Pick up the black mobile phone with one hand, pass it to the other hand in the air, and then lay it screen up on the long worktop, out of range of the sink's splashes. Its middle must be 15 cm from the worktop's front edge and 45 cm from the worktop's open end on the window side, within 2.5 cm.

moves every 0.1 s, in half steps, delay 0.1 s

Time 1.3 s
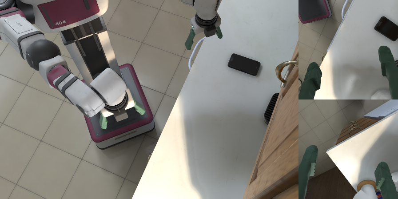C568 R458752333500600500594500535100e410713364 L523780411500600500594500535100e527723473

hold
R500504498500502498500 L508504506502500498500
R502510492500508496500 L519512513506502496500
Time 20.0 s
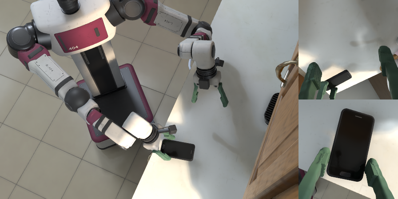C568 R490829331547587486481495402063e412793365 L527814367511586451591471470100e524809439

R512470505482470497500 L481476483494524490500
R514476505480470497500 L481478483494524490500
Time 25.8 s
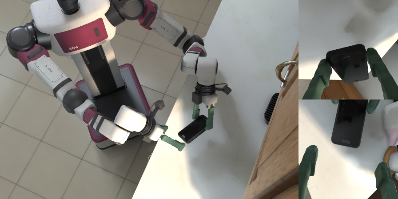C568 R494811333564577491550450429100e410793364 L521820352493580441556454431063e516818429

R491508486 L533506554511474517500
R498504492 L530510549513472517500
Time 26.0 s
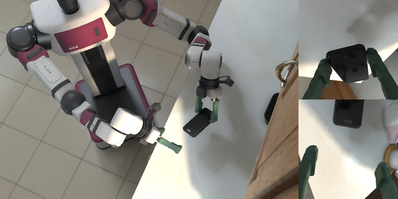C568 R492812332563577491550450429100e409794363 L525821359494582444565461435063e521814437

L526512543513472517500
R498498500 L522512539513472517500
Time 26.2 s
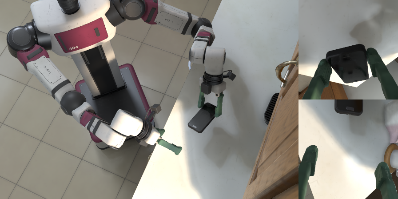C568 R492812331563577491550450429100e408794362 L529823364494585447574468441063e524811444

L518514533513474517500
L515516525513474517500
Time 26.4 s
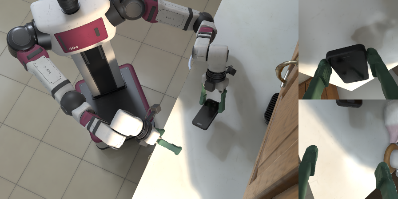C568 R492812331563577491550450429100e408793362 L531824368494587451582476448063e526808448

L511518519513474517500
L509518516511476515500
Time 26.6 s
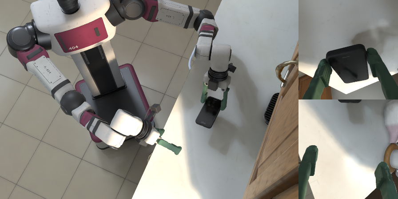C568 R492812331563577491550450429100e408794362 L532826371492589454588485456063e526807450

L507518514511478514500
L502518510509480512500
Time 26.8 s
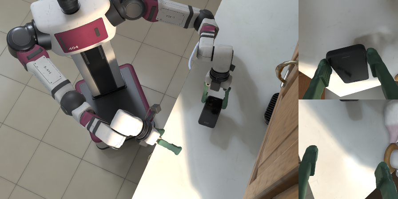C568 R492812331563577491550450429100e408794362 L533828372491590457593492463063e526807450

L500522508506484510500
L502532506504488508500
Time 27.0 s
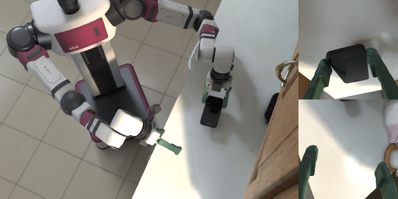C568 R492812331563577491550450429100e408794362 L534831373490591459595497470063e526808450

L502534504502494504500
L500532502
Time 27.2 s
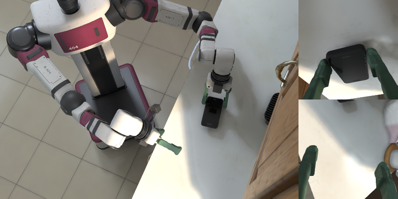C568 R492812331563577491550450429100e408794362 L534835374489591460597500474063e525810450

L500526502
L500516502
